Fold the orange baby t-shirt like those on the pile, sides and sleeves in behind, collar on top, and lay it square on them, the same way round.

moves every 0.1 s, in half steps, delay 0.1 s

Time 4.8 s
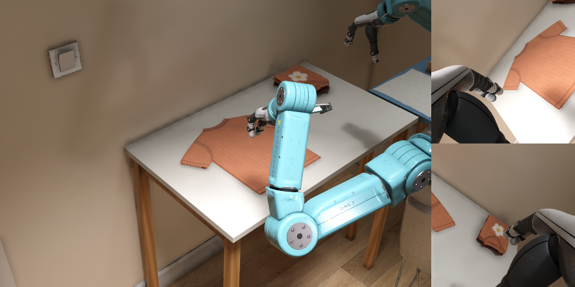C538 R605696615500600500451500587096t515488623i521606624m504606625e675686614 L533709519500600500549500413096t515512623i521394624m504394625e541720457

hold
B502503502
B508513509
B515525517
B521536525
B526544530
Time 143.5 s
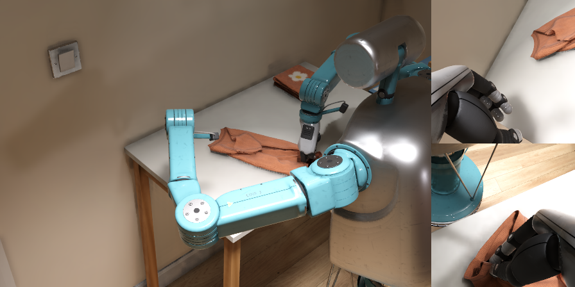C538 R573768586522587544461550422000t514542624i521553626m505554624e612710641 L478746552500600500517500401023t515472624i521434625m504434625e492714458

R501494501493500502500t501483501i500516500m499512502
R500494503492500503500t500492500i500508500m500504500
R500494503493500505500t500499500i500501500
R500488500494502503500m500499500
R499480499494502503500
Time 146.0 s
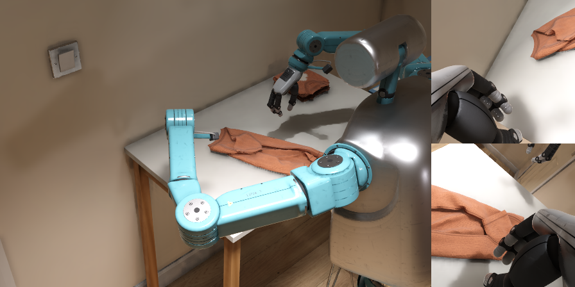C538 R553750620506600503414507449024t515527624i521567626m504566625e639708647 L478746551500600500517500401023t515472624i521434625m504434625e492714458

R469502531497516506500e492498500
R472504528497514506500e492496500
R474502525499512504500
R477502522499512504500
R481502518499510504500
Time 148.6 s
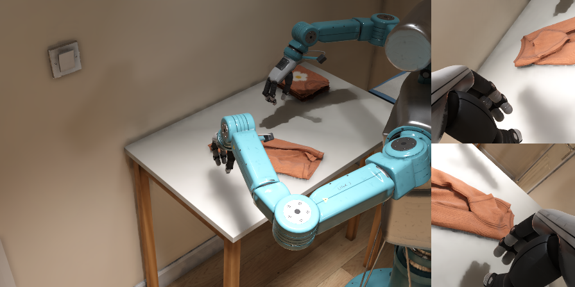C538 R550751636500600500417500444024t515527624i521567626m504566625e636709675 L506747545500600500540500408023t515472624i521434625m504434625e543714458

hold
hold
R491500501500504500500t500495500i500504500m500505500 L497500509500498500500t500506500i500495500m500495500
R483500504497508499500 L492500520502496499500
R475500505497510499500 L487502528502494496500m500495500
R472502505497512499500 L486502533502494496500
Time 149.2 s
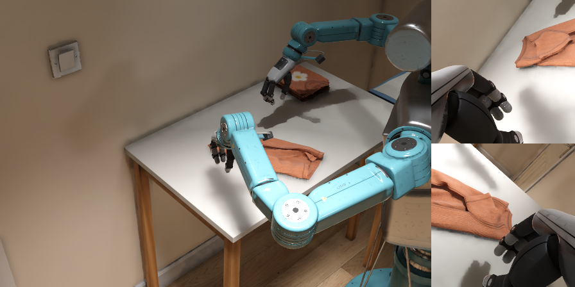C538 R549751637501600499416500446031t515524624i521570626m504570625e635709674 L506746547500600500541500409030t515476624i521431625m504431625e542714460

R467502505497514499500 L485502539501494497500
R463502506497516499500 L486502543502492496500
R457502505497518499500 L484504547502490496500
R456502503497520499500 L483504550502490496500
R455502501496522498500 L484506554504490495500
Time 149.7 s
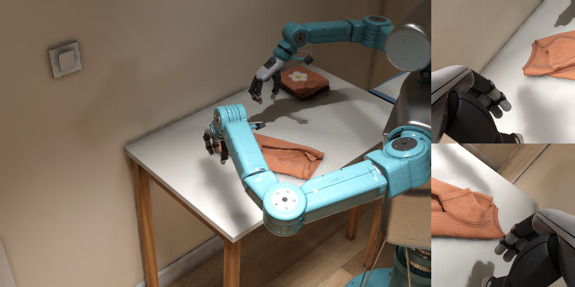C538 R539752638501600496409500458033t515522624i521571626m504571625e628709672 L502747558504600502547500412034t515478624i521429625m504428625e537716471

R453504498496524498500 L485508556504488495500
R452506494496524501500 L486510558505488497500
R454506493496524501500 L487510559505488497500
R456506489496524501500 L489512558504488495500
R457506483497524499500e464492476 L488512557504488495500
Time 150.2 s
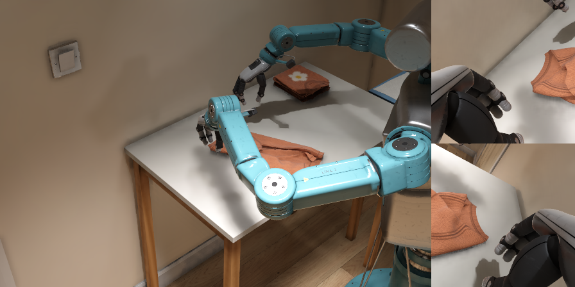C538 R527753637502600492402500478033t515522624i521571626m504571625e619709666 L498749573508599506556500417034t515478624i521429625m504428625e534717485

R458510480497522499500 L489514556502488496500
R459510479496520501500 L493516553503488498500
R465516480494518502500 L496520551502490499500
R467520479496516501500 L498524547502490499500
R469520480496514501500 L500526543502490499500
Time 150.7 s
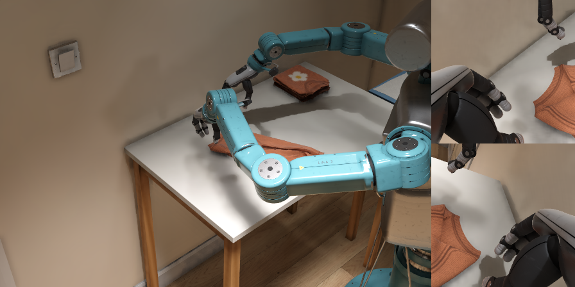C538 R517755632501599487400500497033t515522624i521571626m504571625e610709659 L495753587512599509564500423034t515478624i521429625m504428625e534719500

R469520480496514501500 L500528539502492499500e505504533
R473520482498512501500 L502526535503492501500
R479518483498510501500 L501522531503492501500
R483514485498510501500 L502520525502494499500
R487510487498508501500 L502516521502496499500
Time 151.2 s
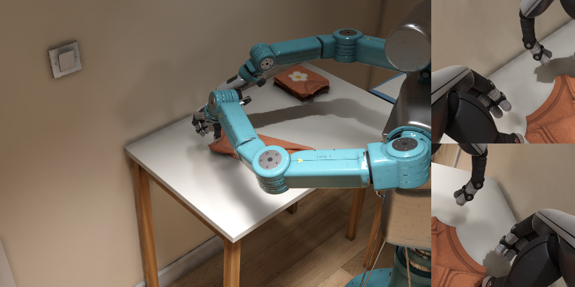C538 R508761626499599484401500510033t515522624i521571626m504571625e603712653 L495760598512599512571500429034t515478624i521429625m504428625e536720509

R493506493 L502508511
hold
L500500500
hold
R500502500 L500502500
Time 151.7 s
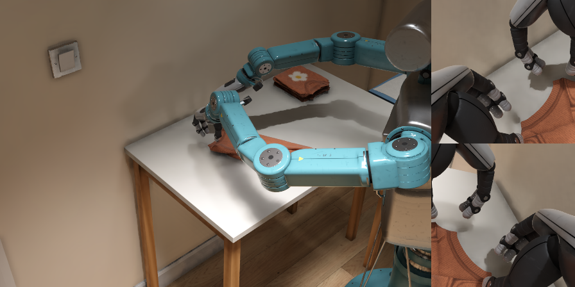C538 R507762624498599483401500514033t515522624i521571626m504571625e602713651 L496762601512598513572500431034t515478624i521429625m504428625e536721511

R500508500 L501506502498500501500
R500514500502500499500 L501514502497500502500
R498520501505500497500 L502522503496500501500
R499524498505500497500 L505524504494500502500
R498526497505500497500 L505524504494500502500
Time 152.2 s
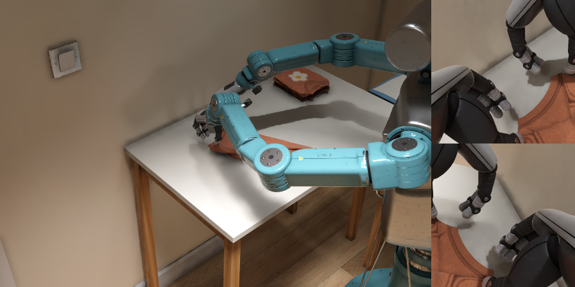C538 R507765625499599485401501514033t515522624i521571626m504571625e601714650 L496765601512599511572499431034t515478624i521429625m504428625e537722513

R499524498507500496500 L503524505494500502500
R499520498e491498490 L501522502494500502500
R500516500503500498500 L501518502
R500512500 L501512502498500501500
R500512500 L500510500
